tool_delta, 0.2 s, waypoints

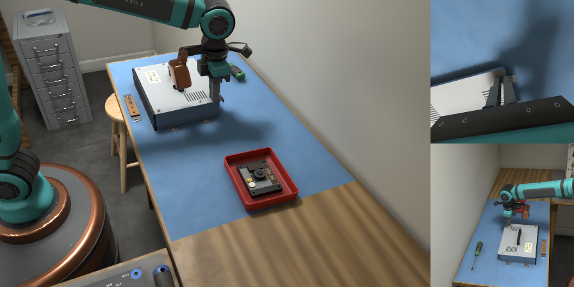R 11 563 830, 0 100 0, 34 -1 -94, 7. Camera 633, 2 67 74, 100 -3 0

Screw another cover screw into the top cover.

R500500500500500442507
